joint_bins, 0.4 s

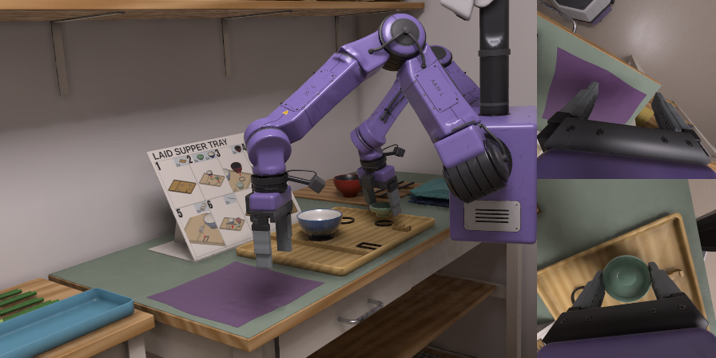R joints 142 39 39 131 -39 -87 31, 345 -202 853, -12 -23 -97, -88 48 0, 74. L joints 154 -11 -38 112 48 -66 -32, 418 423 923, 0 0 -100, 0 100 0, 94. Torso joints 632. Base. Camera -33 1514 1304, 38 -91 -20, -93 -37 -7

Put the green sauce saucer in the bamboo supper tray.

119 120 125 127 116 137 132 175 128 128 128 128 128 128 128 255 128 128 128 128
